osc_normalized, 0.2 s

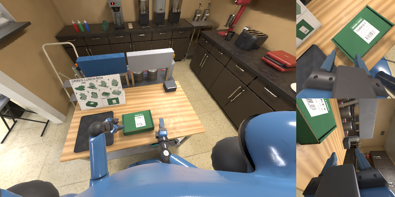R 379 -164 152, 96 -19 -22, 23 -1 97, 60. L 433 133 150, 44 -35 -83, -79 -59 -17, 60. Base. Camera 103 -14 836, 60 -12 -79, -19 -98 0

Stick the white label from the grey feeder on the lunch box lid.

done
